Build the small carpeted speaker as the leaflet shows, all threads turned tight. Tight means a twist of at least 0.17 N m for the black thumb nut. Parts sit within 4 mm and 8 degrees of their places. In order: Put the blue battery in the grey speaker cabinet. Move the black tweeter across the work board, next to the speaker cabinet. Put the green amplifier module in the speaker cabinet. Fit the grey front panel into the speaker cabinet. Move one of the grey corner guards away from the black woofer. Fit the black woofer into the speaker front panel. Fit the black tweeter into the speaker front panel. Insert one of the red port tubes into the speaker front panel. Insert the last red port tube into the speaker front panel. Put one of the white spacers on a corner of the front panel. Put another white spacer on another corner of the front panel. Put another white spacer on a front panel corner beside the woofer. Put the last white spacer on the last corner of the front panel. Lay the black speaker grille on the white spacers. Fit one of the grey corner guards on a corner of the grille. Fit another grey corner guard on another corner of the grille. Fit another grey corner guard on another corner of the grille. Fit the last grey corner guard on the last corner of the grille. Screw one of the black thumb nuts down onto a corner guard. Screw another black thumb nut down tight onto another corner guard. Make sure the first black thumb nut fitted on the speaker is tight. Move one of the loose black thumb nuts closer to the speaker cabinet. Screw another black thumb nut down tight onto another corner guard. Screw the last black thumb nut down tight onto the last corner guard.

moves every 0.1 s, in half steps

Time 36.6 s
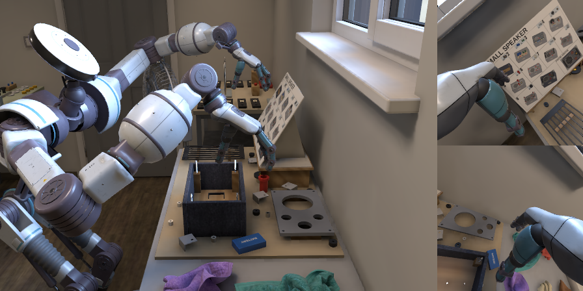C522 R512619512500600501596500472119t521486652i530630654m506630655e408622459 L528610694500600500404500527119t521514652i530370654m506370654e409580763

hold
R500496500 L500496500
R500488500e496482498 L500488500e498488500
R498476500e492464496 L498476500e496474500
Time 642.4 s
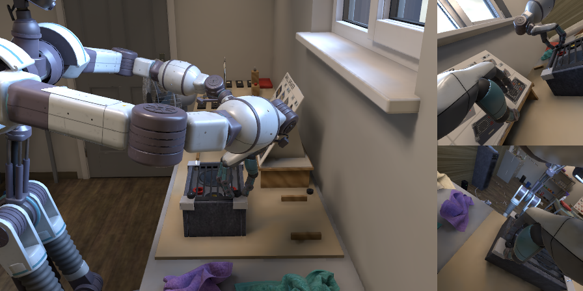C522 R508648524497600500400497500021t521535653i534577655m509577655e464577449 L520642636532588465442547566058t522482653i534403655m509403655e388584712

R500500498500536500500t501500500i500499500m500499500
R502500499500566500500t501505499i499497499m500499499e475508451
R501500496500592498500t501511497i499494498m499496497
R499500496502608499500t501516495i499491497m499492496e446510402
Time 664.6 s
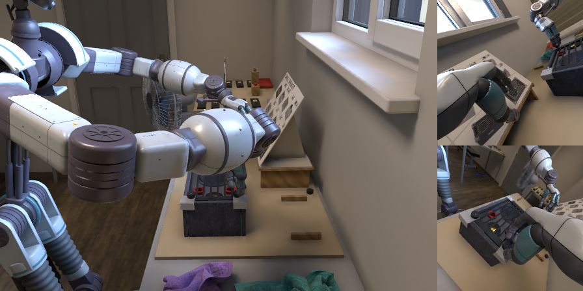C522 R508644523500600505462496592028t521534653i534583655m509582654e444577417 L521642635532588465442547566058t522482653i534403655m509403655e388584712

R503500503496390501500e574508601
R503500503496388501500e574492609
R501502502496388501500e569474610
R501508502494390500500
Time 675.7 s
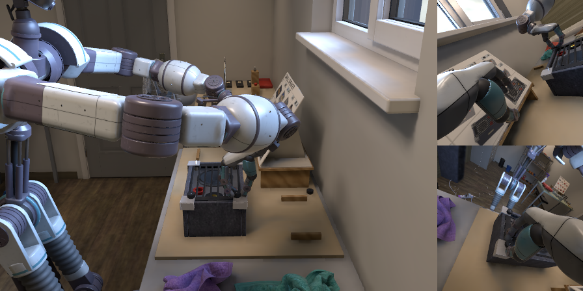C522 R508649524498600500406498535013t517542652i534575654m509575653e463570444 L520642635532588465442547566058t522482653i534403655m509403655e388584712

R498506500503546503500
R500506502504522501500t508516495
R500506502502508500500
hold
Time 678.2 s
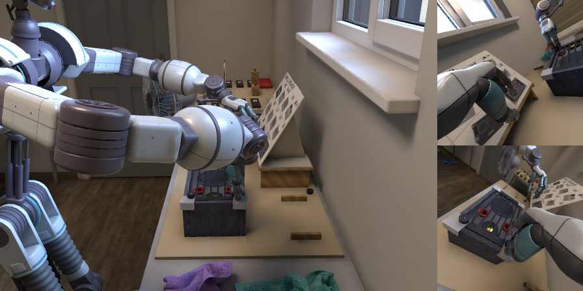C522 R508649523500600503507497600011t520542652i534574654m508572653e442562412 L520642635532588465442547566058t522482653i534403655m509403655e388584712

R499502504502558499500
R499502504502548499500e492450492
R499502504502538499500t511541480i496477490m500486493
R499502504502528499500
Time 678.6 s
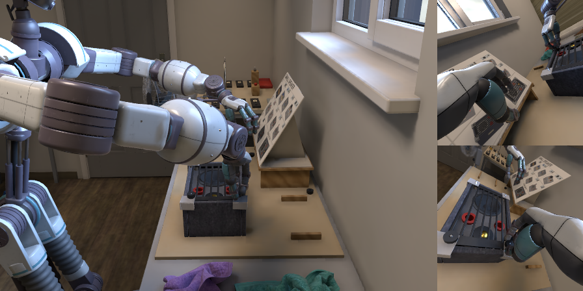C522 R508649523502600503541497591011t520542652i535574654m508573653e440553410 L520642635532588465442547566058t522482653i534403655m509403655e388584712

R499502504502518500500
R499502504500510500500
hold
Rt513541481i493478490
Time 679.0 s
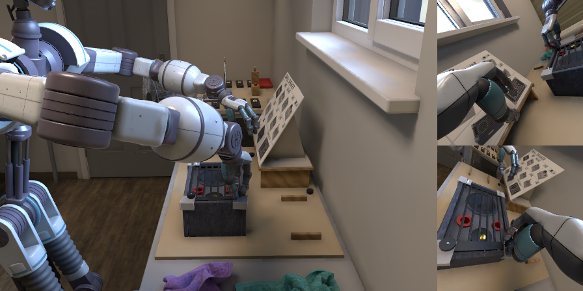C522 R508649523502600503549497587010t519543652i537572654m510574653e440551410 L521642635532588465442547566058t522482653i534403655m509403655e388584712

hold
hold
R499500504502510500500
R499500506502520500500
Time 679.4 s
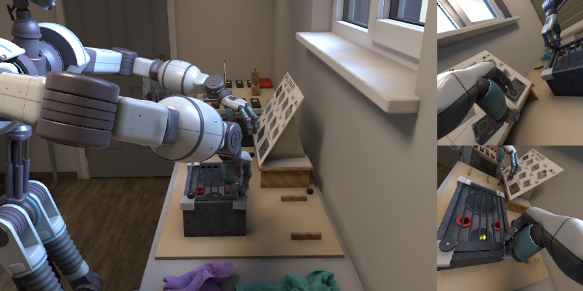C522 R508649523502600503551497586010t520542652i536573654m510574653e440551410 L521642635532588465442547566058t522482653i534403655m509403655e388584712

R499502506500526500500t514541480i493477490e500496500
R499502506500528500500
R499500506500532498500
R499500504500538498500
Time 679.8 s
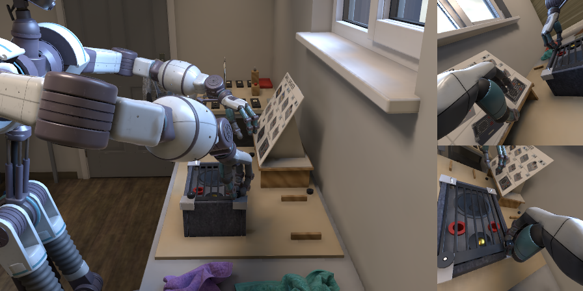C522 R508649524502600502564497577011t521542652i533574654m509573653e439552409 L520642635532588465442547566058t522482653i534403655m509403655e388584712

R499500504500546498500e497534495
R500500506500554500500
R500500506500560498500
R500500506500560498500e517534516
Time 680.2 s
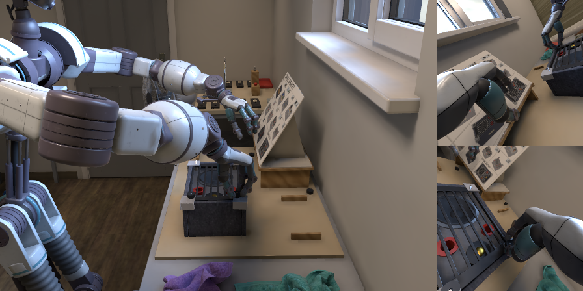C522 R507649524503600501589497546011t521542652i533574654m509573653e439560409 L520642635532588465442547566058t522482653i534403655m509403655e388584712

R501500504500542498500
R501500504500522498500
hold
R501498502500504500500
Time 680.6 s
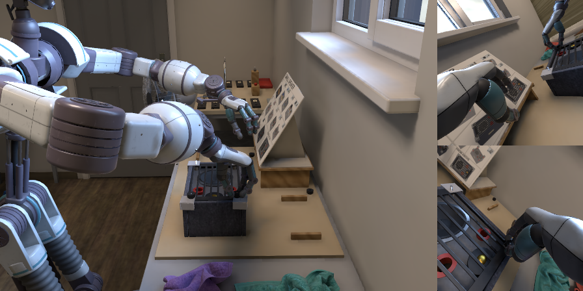C522 R507649524504600501596496528011t520542652i533574654m509574653e441562411 L520642635532588465442547566058t522482653i534403655m509403655e388584712

Rt515542480
hold
R503500505500506500500
R503500505500530500500
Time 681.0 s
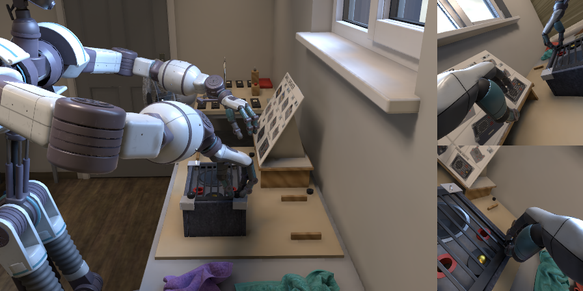C522 R507649524503600501596496527011t520542652i533574654m509574653e441562411 L520642635532588465442547566058t522482653i534403655m509403655e388584712

R501498504500556498500e534516537
R503500505500574498500
R503498505500580500500e553520567
R503498505498576500500
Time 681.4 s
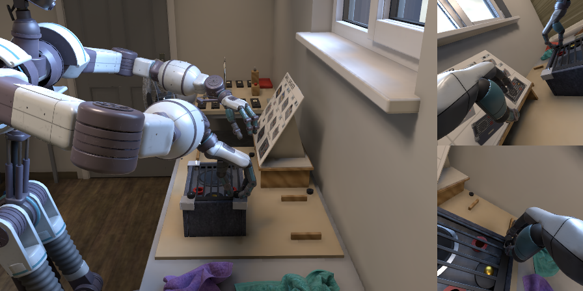C522 R507649524503600500598497481012t519542652i533574654m509575654e449567420 L520642635532588465442547566058t522482653i534403655m509403655e388584712

R503498503498564500500
R501498502498542500500t519542480m498482492
R500498500498522500500e515500524
hold
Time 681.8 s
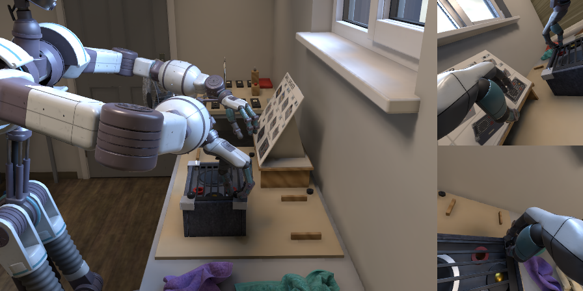C522 R507649525503600499588496453011t516543652i533572654m508576654e455569429 L521642636532588465442547566058t522482653i534403655m509403655e388584712

Rt522542479m499481491
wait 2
Rt517532487i497483493m500485494
Rt506511497i499494498m501495498
Rt499500500i500501500m501500500
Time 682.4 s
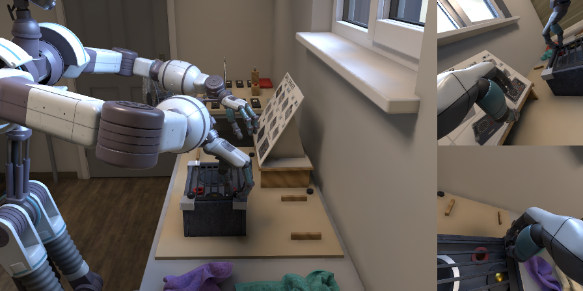C522 R507649525503600498588496453012t516542652i534573654m507577654e455569429 L521642636532588465442547566058t522482653i534403655m509403655e388584712

Rt500499500m500501500
Ri499501500
Rt502500500i499501500m499501500
Rt502498500i499502500m500503500
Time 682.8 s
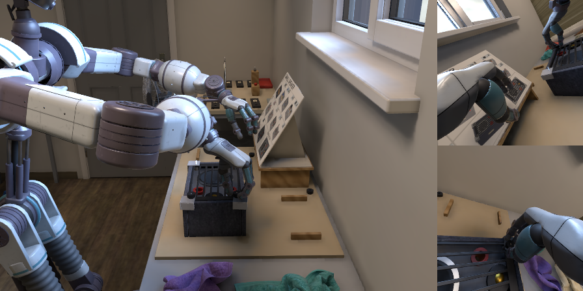C522 R507649525503600498587496451017t515540652i534576655m507578655e455569430 L521642635532588465442547566058t522482653i534403655m509403655e388584712

Rt503493500i500506500m500507500
R500500500t505489500i500511499m501510500
Ri500511499m501507500
Rt503496501i500505500m502503500
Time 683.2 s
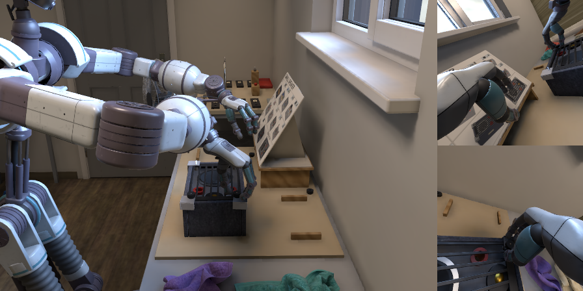C522 R507649524503600498587496451036t520530652i533586654m508588655e455569430 L521642635532588465442547566058t522482653i534403655m509403655e388584712

Rm501499500
hold
hold
R500498500
R500494500
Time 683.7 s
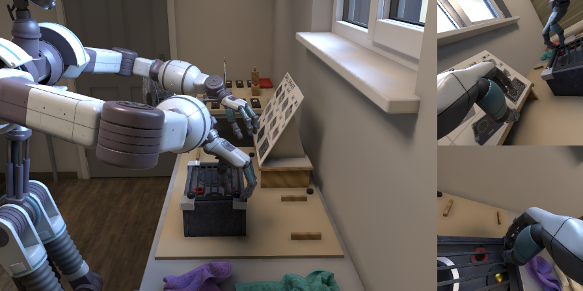C522 R507649524503600498587496451037t521530653i533587654m509587654e455569430 L521642635532588465442547566058t522482653i534403655m509403655e388584712

R500490500
R500478500
R500468500
R500462500
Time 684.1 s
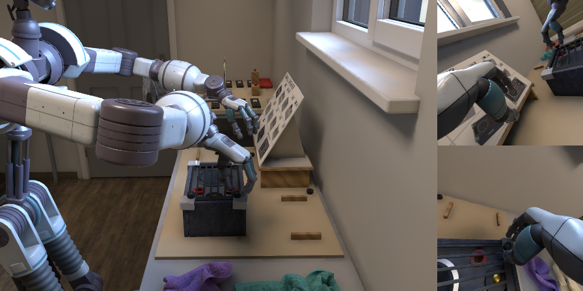C522 R507644525504600498587496451037t521530653i533587654m509587654e455567429 L521642635532588465442547566058t522482653i534403655m509403655e388584712

R500466500
R500474500e500482498
R500486500
R500496500
